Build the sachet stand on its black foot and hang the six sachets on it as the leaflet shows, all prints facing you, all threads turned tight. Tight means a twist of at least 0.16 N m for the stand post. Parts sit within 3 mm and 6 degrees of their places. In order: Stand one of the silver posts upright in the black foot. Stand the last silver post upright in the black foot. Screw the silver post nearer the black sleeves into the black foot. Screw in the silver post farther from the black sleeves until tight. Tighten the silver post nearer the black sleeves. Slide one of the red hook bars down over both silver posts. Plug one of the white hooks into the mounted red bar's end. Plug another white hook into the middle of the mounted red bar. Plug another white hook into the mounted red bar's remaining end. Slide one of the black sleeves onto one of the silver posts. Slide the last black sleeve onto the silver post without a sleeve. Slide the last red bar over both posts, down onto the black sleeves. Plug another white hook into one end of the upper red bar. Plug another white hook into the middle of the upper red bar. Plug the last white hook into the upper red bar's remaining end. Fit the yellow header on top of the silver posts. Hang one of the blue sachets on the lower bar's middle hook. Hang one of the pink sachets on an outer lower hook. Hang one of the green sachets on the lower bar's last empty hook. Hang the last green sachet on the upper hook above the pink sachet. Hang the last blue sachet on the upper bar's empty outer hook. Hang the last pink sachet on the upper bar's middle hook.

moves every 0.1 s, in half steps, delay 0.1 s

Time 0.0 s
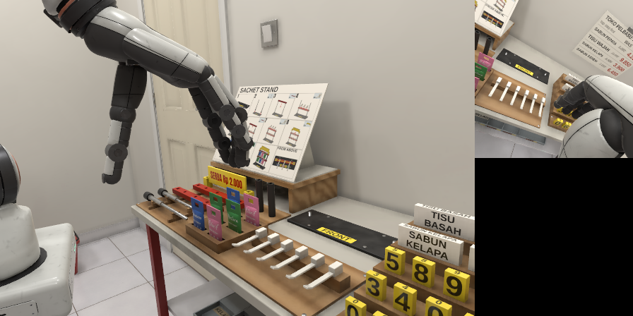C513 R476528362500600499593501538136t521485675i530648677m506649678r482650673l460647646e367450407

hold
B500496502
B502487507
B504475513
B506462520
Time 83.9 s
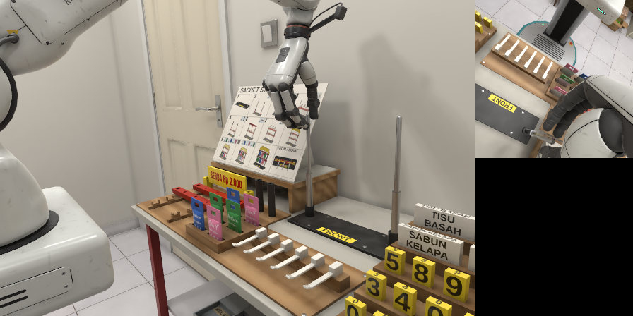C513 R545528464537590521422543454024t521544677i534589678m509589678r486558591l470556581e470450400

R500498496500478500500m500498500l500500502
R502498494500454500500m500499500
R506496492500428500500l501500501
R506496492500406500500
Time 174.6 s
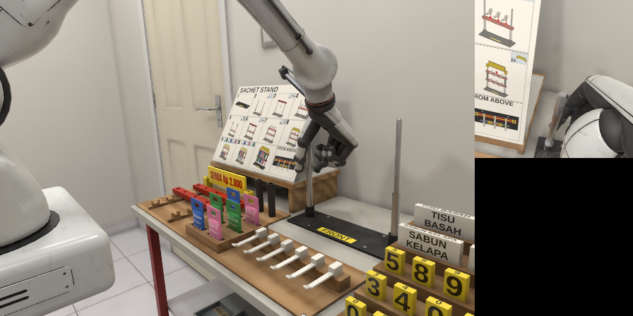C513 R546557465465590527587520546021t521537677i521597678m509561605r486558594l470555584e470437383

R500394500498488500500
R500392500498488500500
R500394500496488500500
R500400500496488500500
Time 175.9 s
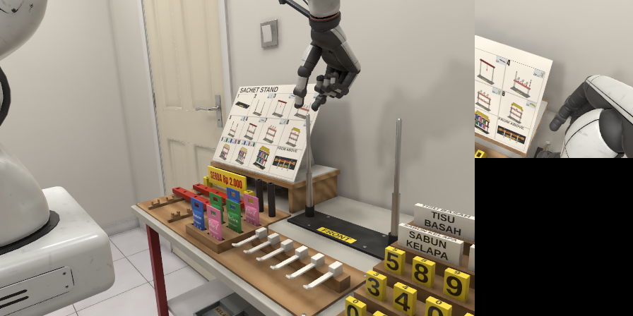C513 R546518464463591519580521557021t521537677i521597678m509561605r486558594l470555584e461428376

Rt500472503i504529503m498513542
Rt500460500i509541500m497550565
Rt500462497i510535497m500580554
Rt500476496i508521496m502569525
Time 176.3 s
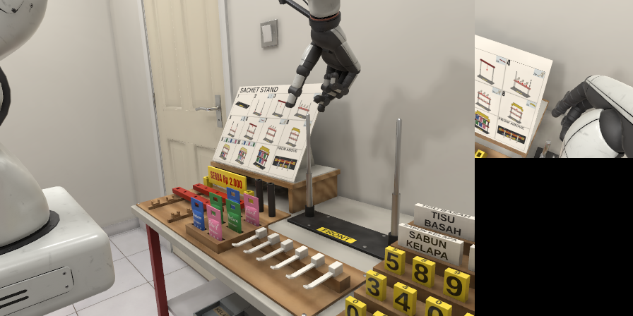C513 R546518464463591519580521557092t521502679i528635680m506594666r486558594l470555584e461428376

hold
Rm501512499
Rt500499500
Ri500499500m501500500
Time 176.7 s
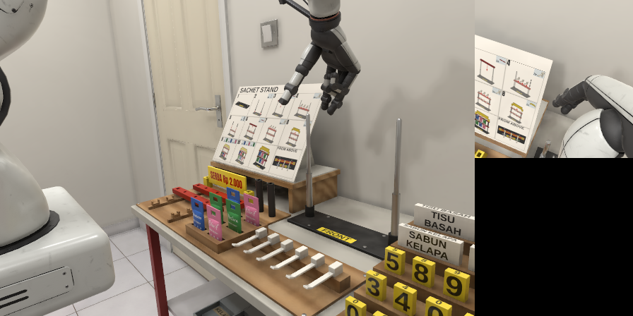C513 R546518464463591519580521557136t521485675i534649677m509648678r486558594l470555584e461428376

R492496496500498498500t500506501i500494501m500493500
R480496493500494494500t500512502i500489501m500488500
R458494488499488486500t500515501i500486500m500488500
R437494480497482480500i500489500m500488500
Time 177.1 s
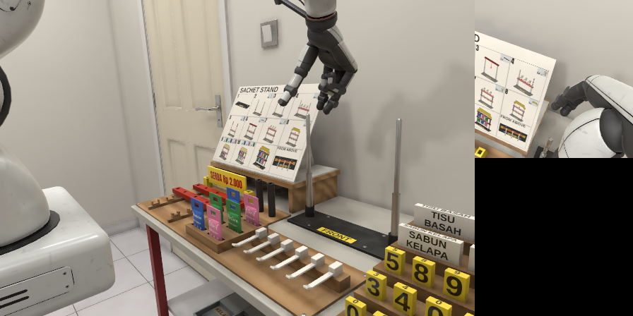C513 R543518464465592518578518559125t521492676i534639678m509639678r486558594l470555584e459426376

R423492475497480476500i500489500m500488500
R415494471497478474500t500500498i500488500m500488500
R411498477495478474500t500501498i500488500m500488500
R417502487493480480500t500508500i500488500m500488500
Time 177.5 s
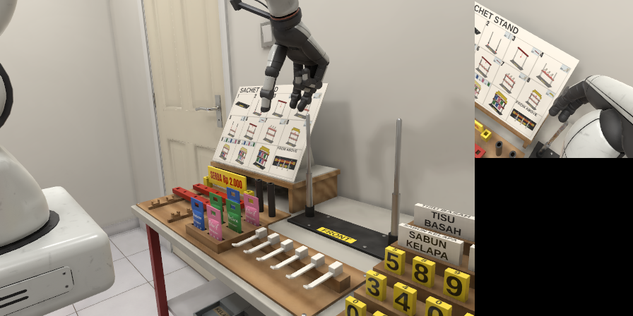C513 R527518458481597512571505570101t521500677i534622678m509623678r486558594l470555584e444417368

R422506507491488486500t500511500i500488500m500488500
R427510529492496494500t500511500i500488500m500488500
R428514545490502498500t500511500i500488500m500488500
R432518553490506500500t500511500i500488500m500488500
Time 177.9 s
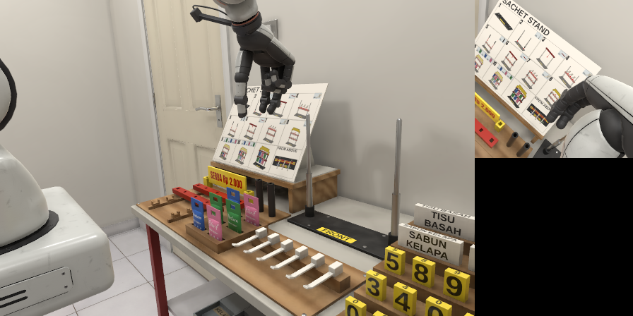C513 R511520461490599505566502575073t521513677i534607678m509607678r486558594l470555584e433414363

R434518556492506498500t500511500i500495500m500495500
R432518557494506498500t500511500i500495500m500495500
R432516555498508498500t500511500
R428516557498508496500t500512500
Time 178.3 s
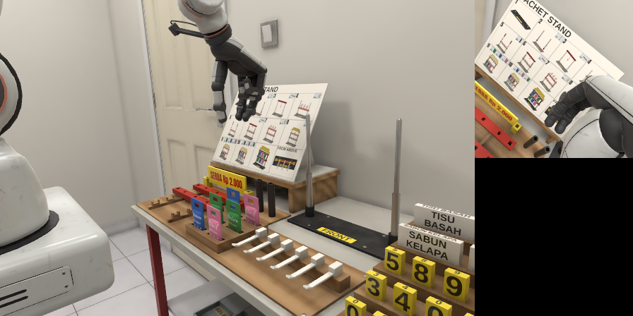C513 R497524473492600500570506571049t521527677i534597678m509598678r486558594l470555584e431414368

R426518557498508494500t500504499i500497499m500497499
R428520557500510494500t501513497i499493498m500493498r500500496l501501497
R428518557504510492500t500501500i500499500m500499500r500499500l501500500
R424520557504510490500t500508499i500498500m500498500r500500499l500500499
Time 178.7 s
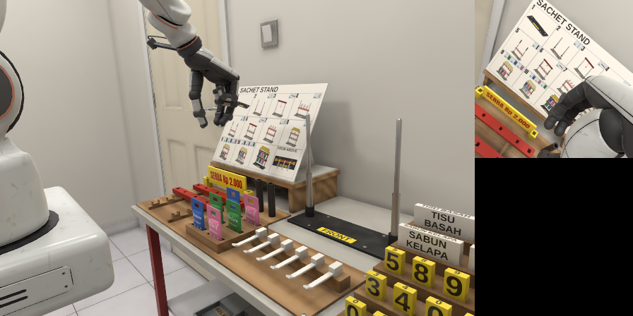C513 R481528486496600499575503566030t522540675i533591677m509592677r486558592l470556583e428416375

R424520557506510488500t499497501i500504501m500504501r500500502l500500502
R426520557508510488500
R438516544510508488500
R457510530508506492500
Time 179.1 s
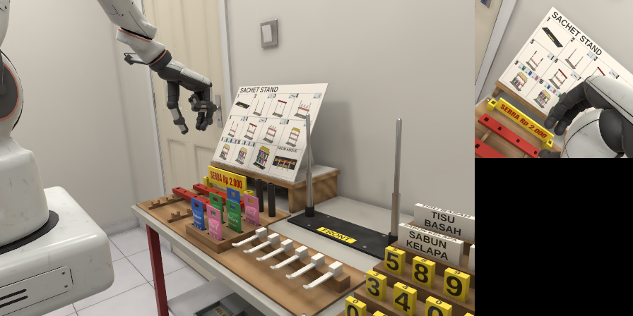C513 R466533499506600503580494560035t521538676i533595678m509595678r486557593l470556584e424419384

R477504517506504496500
R492500504
R498498498
hold
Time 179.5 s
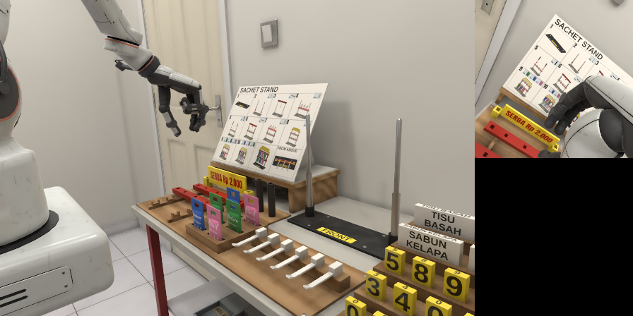C513 R462534503509599506581489558036t521538676i533595678m509595678r486557594l470556584e421420388

hold
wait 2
R504498496
hold
hold
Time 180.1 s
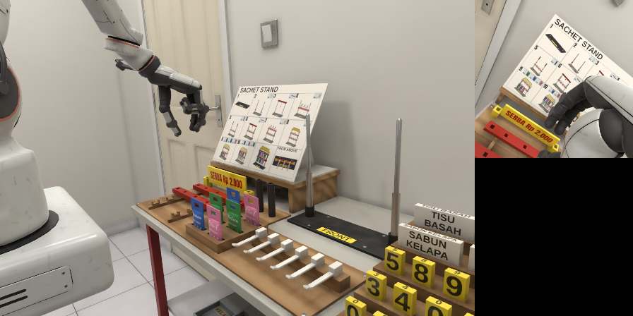C513 R462534503509599506581489558036t521538676i533595678m509595678r486557594l470556584e422420388

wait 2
R500504498e500506502
R500516498e500518502
R500528496e500530500
R500538496e500538500
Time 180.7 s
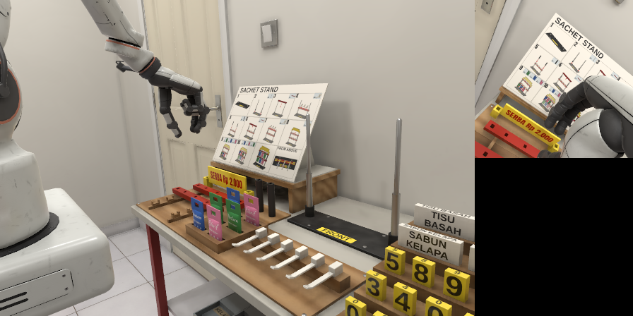C513 R462535503509599506581489558036t521538676i533595678m509595678r486557594l470556584e422422388

R500546498e500544504
R500550498e500546506
R500546498e500544504
R500542496e500542502
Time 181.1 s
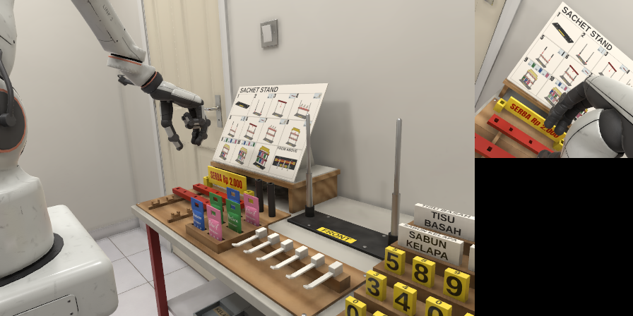C513 R462545503509599506581489558036t521538676i533595678m509595678r486557594l470556584e422431388

R500536498e500540500
R500536498e500540500
R500536498e500540500
R500538496e500540500
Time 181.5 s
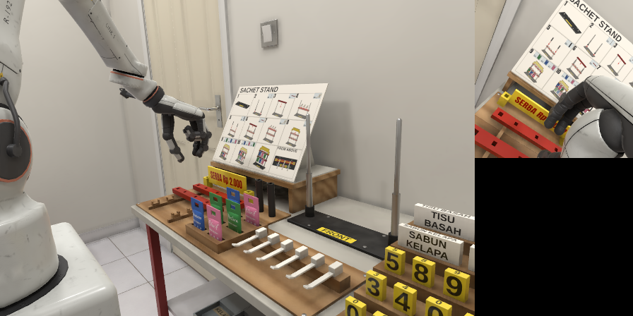C513 R462554503509599506581489558036t521538676i533595678m509595678r486557594l470556584e422440388

R500536498e500540500
R500536498e500540500
R500538498e500542500
R500540496e500542500
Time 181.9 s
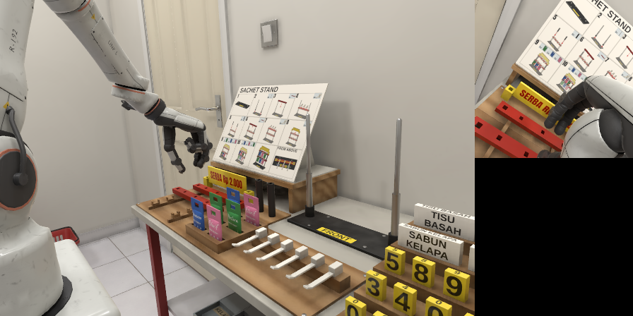C513 R462563503509599506581489558036t521538676i533595678m509595678r486557594l470556584e422448388

R500542498e500542502
R500538498e500542502
R500538498e500542500
R500538498e500542500
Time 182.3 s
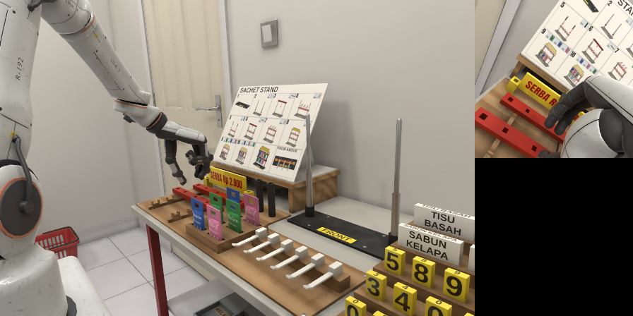C513 R462572503509599506581489558036t521538676i533595678m509595678r486557594l470556584e422457389

R500532498e500540498
R500520498e500532494
R500506498e500516496
hold
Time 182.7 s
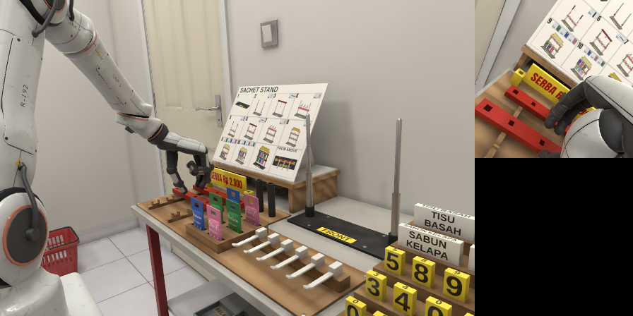C513 R462579503509599506581489558036t521538676i533595678m509595678r486557594l470556584e422465388

hold
hold
hold
R502510498
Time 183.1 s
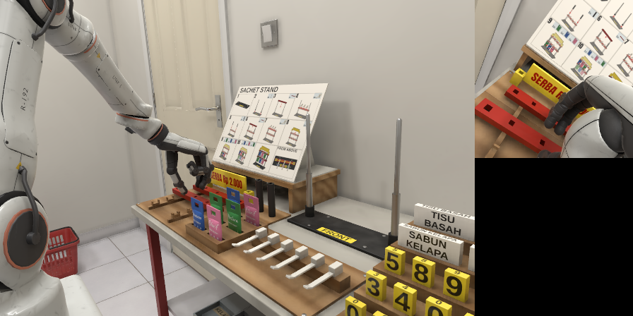C513 R462579503509599506581489558036t521538676i533595678m509595678r486557594l470556584e422466388

R504520500
R504532502
R504538502500498500500
R504534500
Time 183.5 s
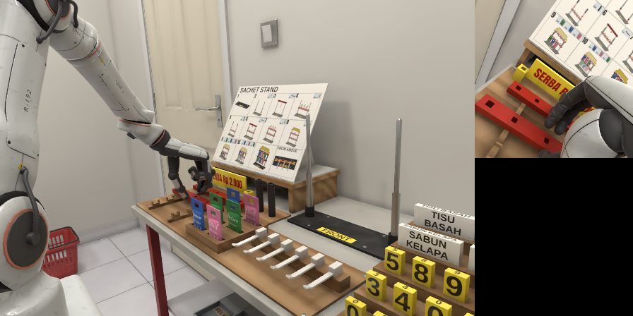C513 R463585503509599506581489558036t521538676i533595678m509595678r486557594l470556584e422467390

R502522498
R500508498
hold
hold
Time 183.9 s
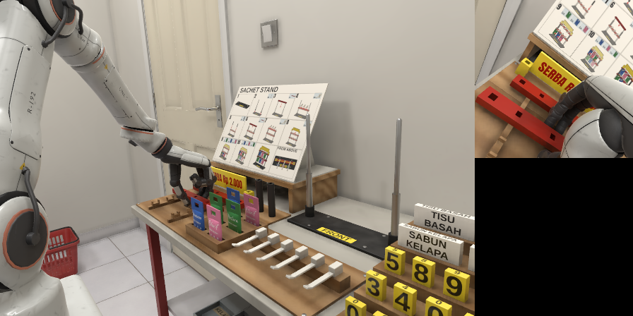C513 R463589504509599506580489559036t521538676i533595678m509595678r486557594l470556584e423469393

Rt500502500i500498500m500498500
Rt500505500i500496500m500496500
Ri500495500m500496500
Ri500495500m500496500
Rt500503500i500495500m500496500
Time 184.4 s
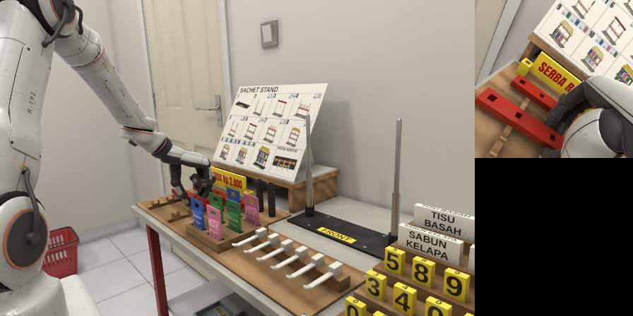C513 R463589504509599506580489559028t521542676i533591678m509592678r486557594l470556584e423469393

Ri501500500m500496500
Rt500499500i500499500m501500500
Rt501509497i499494498m500496498r500500498l500500499
Rt502519494i498489497m499492496r500500496l501500496
Rt503526492i498487496m499488495r500500496l501501496
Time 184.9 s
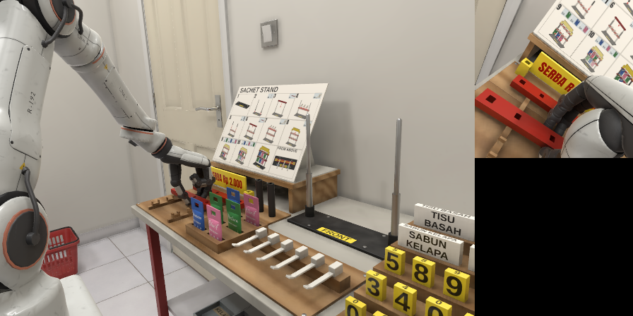C513 R463589504509599506580489559024t521543676i533588678m509589677r486557592l470556584e423469393

Ri498487496r500500496l501501496
Rt503525492r500500496l501501496
R500496498i498487496r500500496
R500486498r500501496l500501497
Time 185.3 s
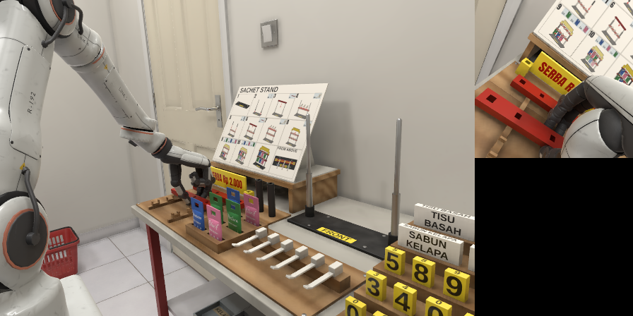C513 R463589504509599506580489559022t521544676i533588678m509588677r486557587l470557578e423469393

R500470496r499501496l500501497
R500442492
R500418488r499501497l500501497
R503402482
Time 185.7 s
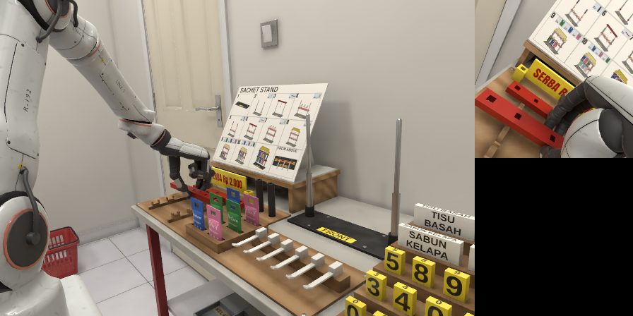C513 R463581503509599506580489558022t521544676i533588678m509588677r486558583l469558575e422467389

R509398478r500502498l500501498
R525404469
R545416460
R564432452r499502499
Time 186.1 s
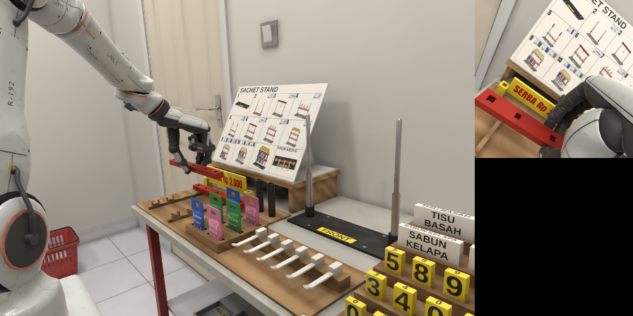C513 R467560497509599507580489558022t521544676i533588678m509588677r486560580l469559572e421461377

R576436447
R582438445
R582438445
R584440445
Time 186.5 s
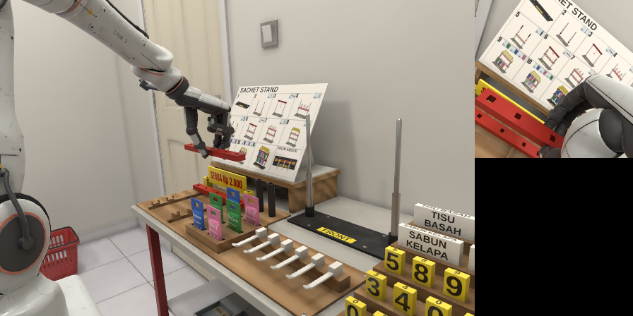C513 R483547486508599506580489559022t521544676i533588678m509588677r485561580l469559572e422458366

R582440447
R580440447
R582438445
R582438445
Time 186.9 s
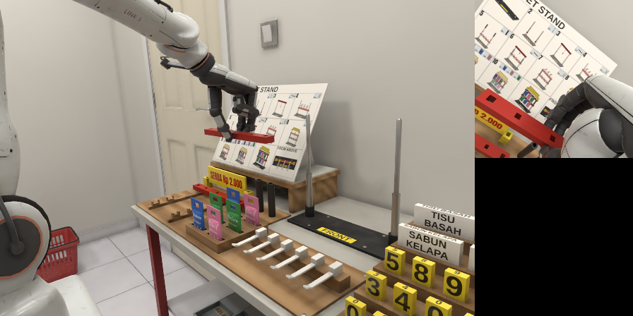C513 R501535475508599506580490559022t521544676i533588678m509588677r485561580l469559572e422457359

R584438445
R580442447
R582446447
R586458445
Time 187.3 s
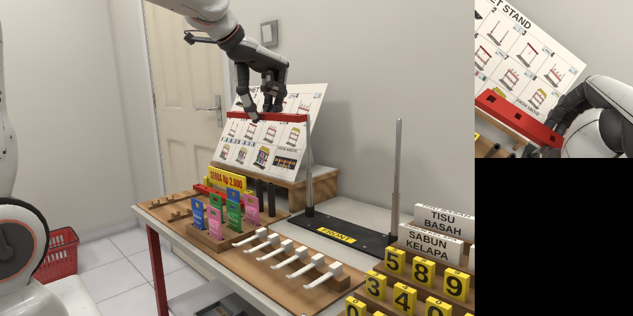C513 R519522464508599506580490559022t521544676i533588678m509588677r485561580l469559572e423457357

R590472447
R598484446
R600492446
R596498446
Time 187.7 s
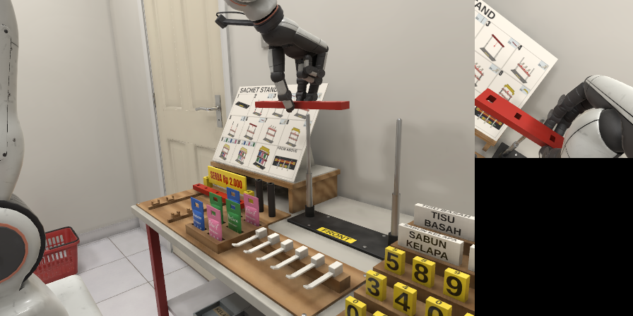C513 R539517452508600506580490559022t521544676i533588678m509588677r485561580l469559572e429458359

R590500449
R578506455
R563512462
R539512475
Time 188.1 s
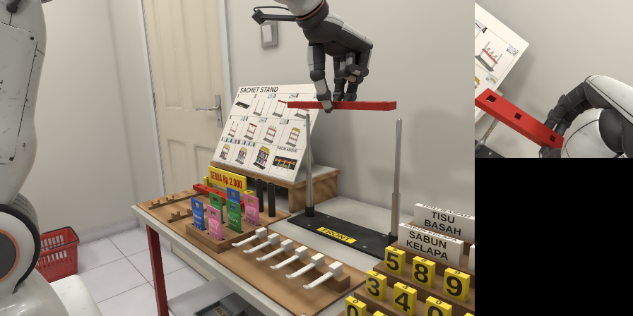C513 R557518442508600506580491559022t521544676i533588678m509588677r485561580l469559572e439461362

R521508483
R508504492
hold
hold
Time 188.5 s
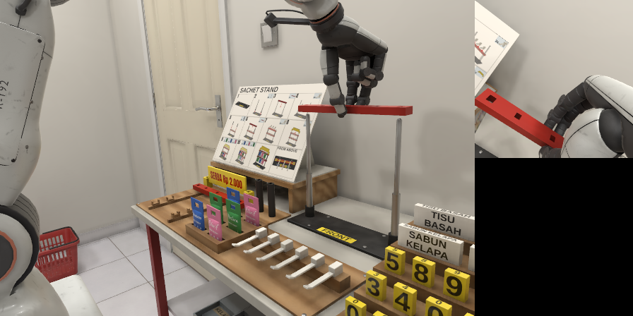C513 R562520439508599506581490558022t521544676i533588678m509588677r485561580l469559572e442461363

hold
hold
hold
R496496500
hold
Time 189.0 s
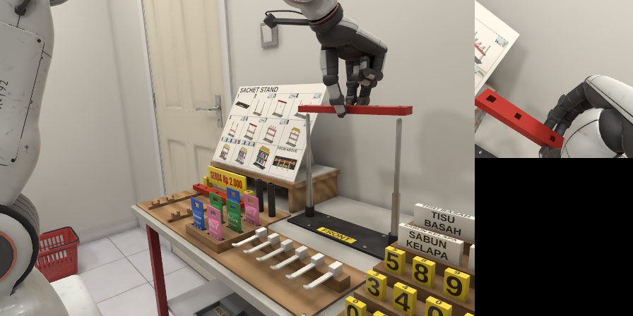C513 R562520439509599506581490558022t521544676i533588678m509588677r485561580l469559572e442461363

R498498500
hold
hold
R500500500
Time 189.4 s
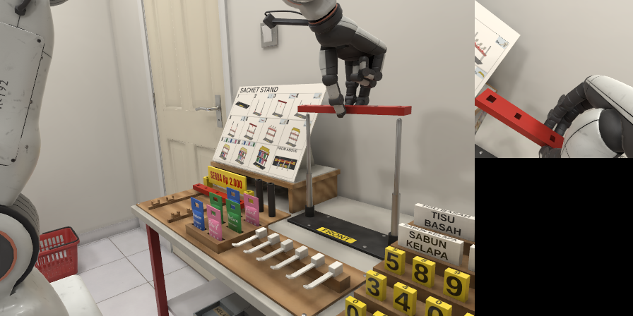C513 R562520440509599505581490558022t521544676i533588678m509588677r485561580l469559572e442461363

R502504502500502502500
R502510502500502504500
R500514500
R500514498
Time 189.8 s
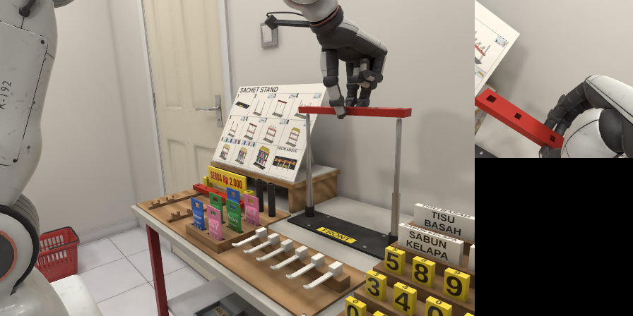C513 R562522440507600505581491558022t521544676i533588678m509588677r485561580l469559572e443462363

R500510498
hold
hold
R498496498
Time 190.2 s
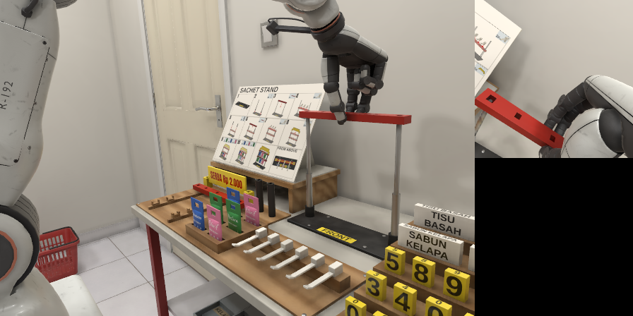C513 R562524440507600505581491558022t521544676i533588678m509588677r485561580l469559572e444462364

hold
R498500498
R498514498
R498530498
R498554498
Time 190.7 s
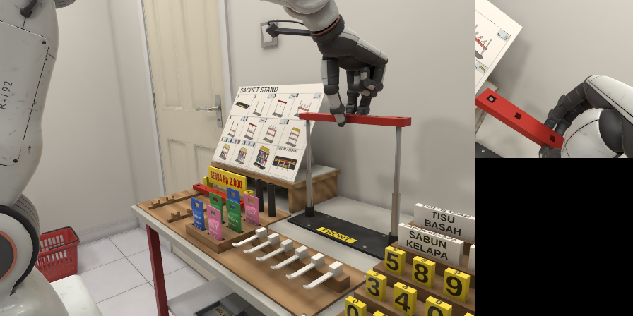C513 R562526440507600505581491558022t521544676i533588678m509588677r485561580l469559572e444462363

R498570498
R498578498
R498578498500500500500
R498578498
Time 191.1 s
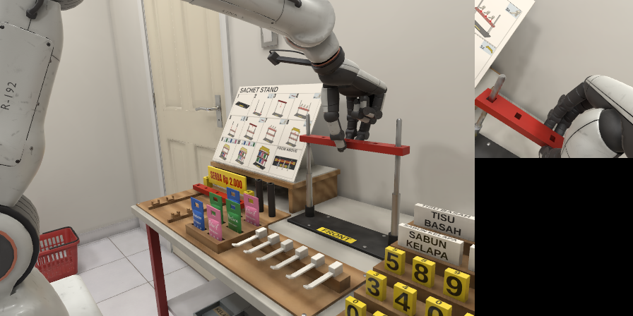C513 R562542440507600505581491558022t521544676i533588678m509588677r485561580l469559572e445463364

R498578498
R498566498
R498552498
R498532498
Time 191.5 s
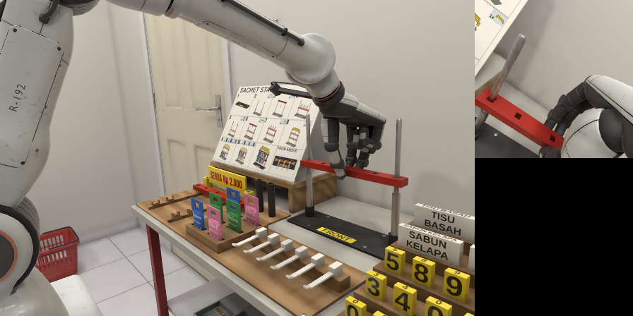C513 R562558440506600505581492558022t521545676i533588678m509588677r485561580l469559572e448464366

R498516498
hold
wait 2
R498500498t501513497i499493498m500495498
Rt501500500i500499500m500499500
